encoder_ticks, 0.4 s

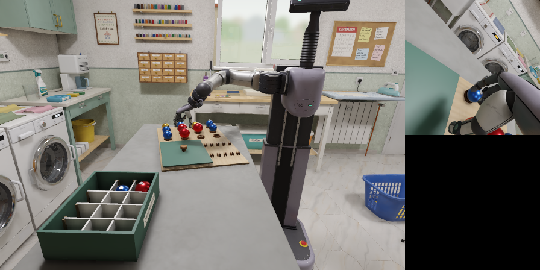R joints 86 134 85 122 -129 -77 85, 186 -565 988, 0 0 -100, 0 -100 0, 40, tips 13 3 104, 13 75 105, 5 37 62, -8 34 55. Torso joints 823. Base. Camera 1201 -313 1315, -93 -14 -34, -16 99 2
3031,3570,3015,3440,575,1172,3020,40,13,3,104,13,75,105,5,37,62,-8,34,55,823,0,0,2048

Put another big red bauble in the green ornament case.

3031,3564,3015,3439,574,1168,3024,40,12,2,104,13,75,105,5,37,61,-8,34,55,823,-77,-11,2048
